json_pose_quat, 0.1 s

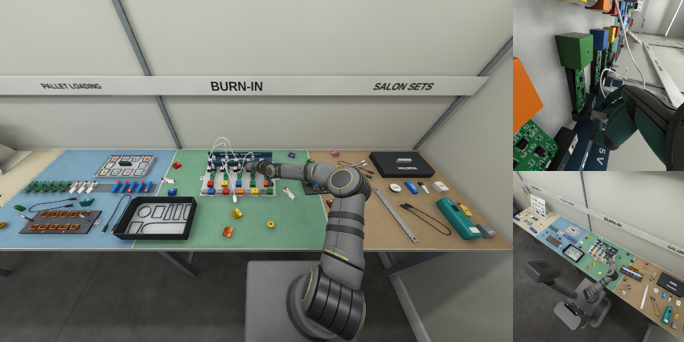R 647 178 41, 78 -3 -63, 8 100 5, 4, tips 9 27 90, 16 51 93, 6 38 53. Base. Head 0 48. Camera 19 159 699, 67 0 -74, 0 -100 0
{"arm": {"position": [0.647, 0.178, 0.041], "rotation": [0.431, 0.046, 0.901, 0.004], "gripper": 0.004, "thumb": [0.009, 0.027, 0.090], "index": [0.016, 0.051, 0.093], "middle": [0.006, 0.038, 0.053]}, "base": [0.000, 0.000, 0.000], "head": [0.000, 0.839]}

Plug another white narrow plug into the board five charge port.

{"arm": {"position": [0.647, 0.179, 0.049], "rotation": [0.432, 0.046, 0.901, 0.004], "gripper": 0.009, "thumb": [0.010, 0.023, 0.090], "index": [0.014, 0.055, 0.092], "middle": [0.006, 0.038, 0.054]}}
